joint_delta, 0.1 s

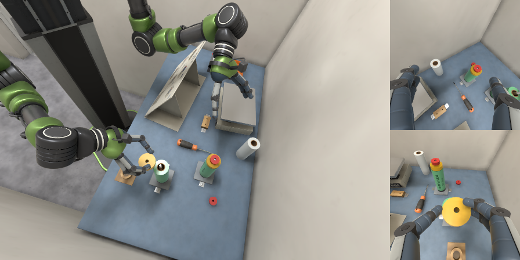R joints -10 -1 109 53 -90 46, 536 -3 256, 61 45 -65, 67 -74 11, 42, tips 0 -31 145, 12 23 145, -12 34 147. L joints 26 6 122 57 -101 70, 568 309 361, 70 -2 -71, -3 -100 -1, 126, tips 0 75 145, 12 -74 147, -12 -74 147. Torso joints 789. Base. Camera 719 -46 815, -28 38 -88, 61 78 13

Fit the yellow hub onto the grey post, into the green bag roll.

R465536466482525520485t500508498i500500500m500488498 B500500500
